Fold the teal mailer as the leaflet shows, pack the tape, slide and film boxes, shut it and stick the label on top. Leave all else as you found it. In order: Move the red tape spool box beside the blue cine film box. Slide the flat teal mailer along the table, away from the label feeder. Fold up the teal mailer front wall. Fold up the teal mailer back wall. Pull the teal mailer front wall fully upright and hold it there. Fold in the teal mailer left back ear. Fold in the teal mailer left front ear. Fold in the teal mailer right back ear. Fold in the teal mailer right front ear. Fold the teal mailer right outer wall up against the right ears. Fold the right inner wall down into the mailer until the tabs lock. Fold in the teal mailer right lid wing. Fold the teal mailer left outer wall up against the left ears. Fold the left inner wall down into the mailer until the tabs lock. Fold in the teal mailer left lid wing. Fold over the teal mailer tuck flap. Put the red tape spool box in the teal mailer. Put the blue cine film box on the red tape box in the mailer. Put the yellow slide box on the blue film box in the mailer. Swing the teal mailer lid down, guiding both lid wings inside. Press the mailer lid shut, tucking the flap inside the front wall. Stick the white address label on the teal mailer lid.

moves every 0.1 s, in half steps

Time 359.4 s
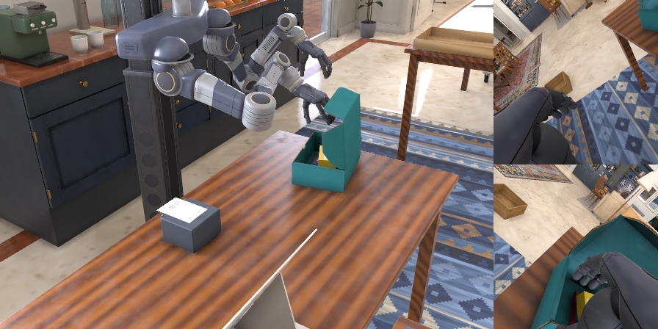C529 R556683657518598491588480456067t515505624i521588625m504587625r488588622l473590609e502651598 L562675751509599494415510552093t515507624i522399625m504399625r488400622l472400605e492688780

hold
hold
hold
hold
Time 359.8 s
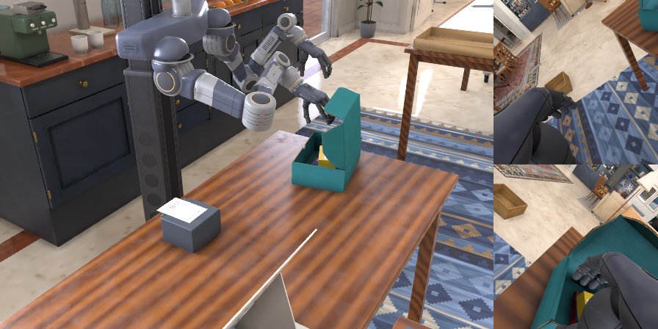C529 R556683657518598491588480456067t515505624i521588625m504587625r488588622l473590609e503651598 L562675751509599494415510552093t515507624i522399625m504399625r488400622l472400605e492688781

Re504478498
Re506454495
Re507436490
Re506432493
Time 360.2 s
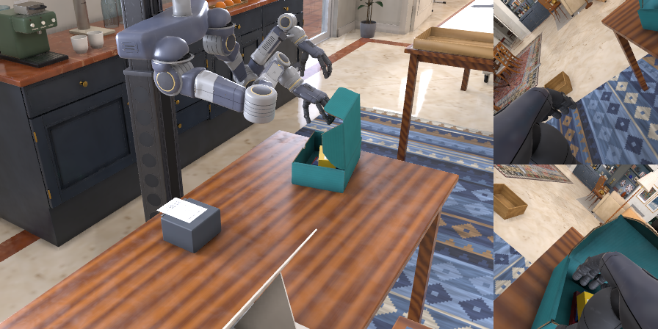C529 R556683657518598491588479457067t515505624i521588625m504587625r488588622l473590609e504643597 L562675751509599494415510552093t515507624i522399625m504399625r488400622l472400605e492688781

Re503446497
hold
hold
hold
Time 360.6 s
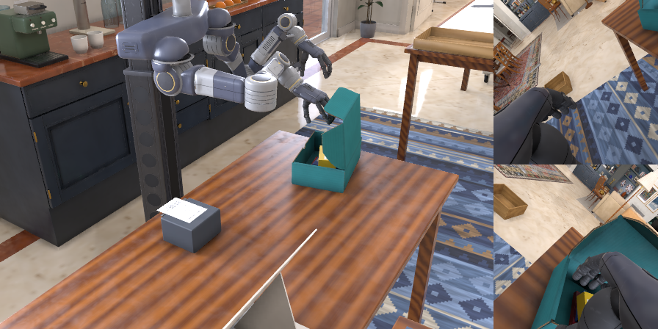C529 R556683657518598491588480457067t515505624i521588625m504587625r488588622l473590609e504637597 L562675751509599494415510552093t515507624i522399625m504399625r488400622l472400605e492688781

hold
R497468499t500507500i500493500m500493500r500494500l500494500 L508498470488502508500t500492500i499508500m500508500r500506500l501505502
R497432499t500512500i500488500m500488500r500488500l500489500 L519494441476506515500t500487500i499513500m500513500r500511500l501510504
R499400498t500511500i500488500m500488500r500488500l500489500e500446504 L529492414466510522500t500488500i500512500m500513500r499511500
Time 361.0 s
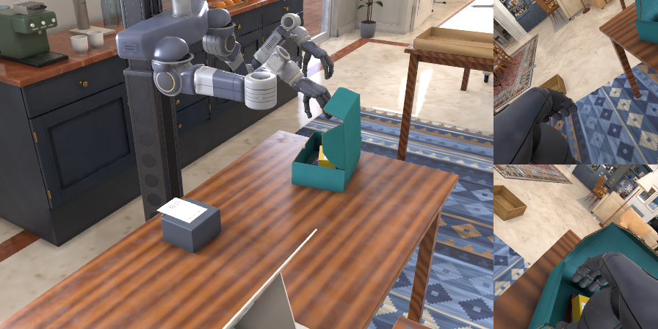C529 R556678657518598491588479456059t515509625i521583625m504583626r488584622l473585610e504634597 L563674747505599488416510553083t515502624i521405625m504404625r488403622l473403606e496687779

R499382498t500510500i500490500r500489500l500490500e498434505 L534492397458510528500t500488500i500512500m500513501r499511500l500509502
R497372499t500503500i500495500m500495500r500495500l500495500e493418510 L538490386454510530500t500487500i500512500m500512500r500511500l500514501
R497372497t499503500i500497500m500496500r500497500l500497500e483404506 L538490384454512530500t500488500i500512500m500512500r500512500l500513500
R497374484508496499500t500499500m500499500e472424486 L538492384454512530500t500490500i500507500m500507500r500512500l500510500
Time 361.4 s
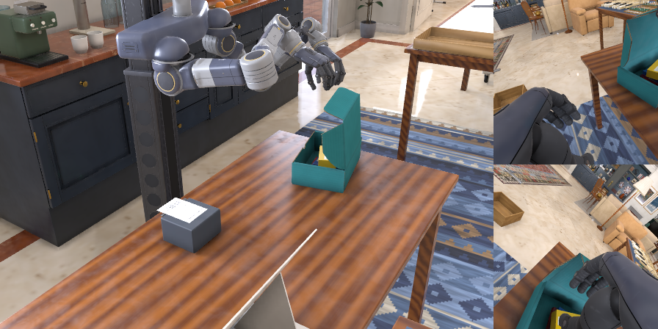C529 R556649657518598491588480456037t515520625i521572625m504572625r488572622l473574609e502617598 L572672720479587455419510557046t515484624i521423625m504423625r487421622l473422609e509685772

R496384462518492496500t500508498i500495499m500498499e464466459 L539494383452510530500t500498500i500505500m500505500r500505500
R497420420537486490500t500503500i500499500m500499500e442534406 L539494382452510530500t500498500i500504500m500504500r500504500
R499456382555478486500t500506499i500497499m500498499 L539496382454512530500t500501500i500501500m500501500
R498484360567474483500t500499500i500502500m500501500 L538496380454510530500t500491498i500505499m500502499
